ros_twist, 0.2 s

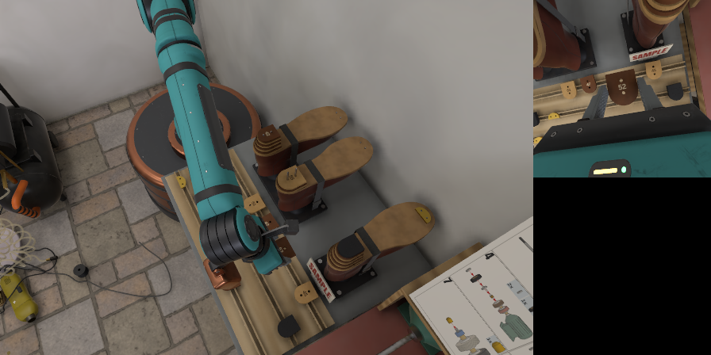R 778 -161 914, 9 44 -89, 98 -18 0, 52. Camera 982 -348 1707, -40 31 -86, 61 79 0

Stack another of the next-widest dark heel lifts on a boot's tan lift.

twist: {linear: {x: -0.098, y: 0.116, z: 0.161}, angular: {x: 0.05, y: 0.01, z: 0.03}}
gripper: {position: 0.049}
